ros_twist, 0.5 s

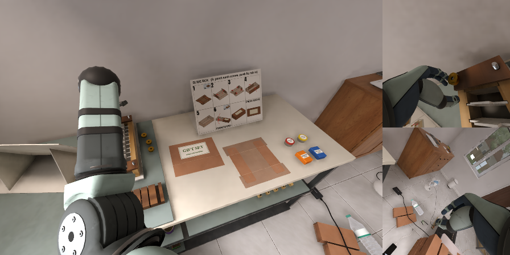R 688 -417 215, 9 -5 -99, 89 -44 10, 6, tips 13 26 105, 13 52 106, 5 37 62, -8 34 55. L 279 776 117, -1 0 -100, 2 -100 0, 37, tips 12 -15 105, 20 -67 106, 6 -63 106, -8 -33 55. Base. Head 42 45. Camera 115 57 684, 52 48 -71, 67 -74 0

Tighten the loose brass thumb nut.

right_twist: {linear: {x: 0.000, y: 0.000, z: 0.000}, angular: {x: 0.00, y: 0.00, z: 0.00}}
right_gripper: {position: 0.006}
right_thumb: {thumb_x: 0.000, thumb_y: 0.000, thumb_z: 0.000}
right_index: {index_x: 0.000, index_y: 0.000, index_z: 0.000}
right_middle: {middle_x: 0.000, middle_y: 0.000, middle_z: 0.000}
right_ring: {ring_x: 0.000, ring_y: 0.000, ring_z: 0.000}
left_twist: {linear: {x: 0.078, y: 0.002, z: -0.002}, angular: {x: 0.01, y: 0.00, z: 0.00}}
left_gripper: {position: 0.034}
left_thumb: {thumb_x: 0.000, thumb_y: 0.000, thumb_z: 0.000}
left_index: {index_x: 0.000, index_y: 0.005, index_z: -0.001}
left_middle: {middle_x: 0.000, middle_y: 0.000, middle_z: 0.000}
left_ring: {ring_x: 0.000, ring_y: 0.000, ring_z: 0.000}
cmd_vel: {linear: {x: 0.000, y: 0.000}, angular: {z: 0.002}}
head: {pan: 0.00, tilt: 0.00}
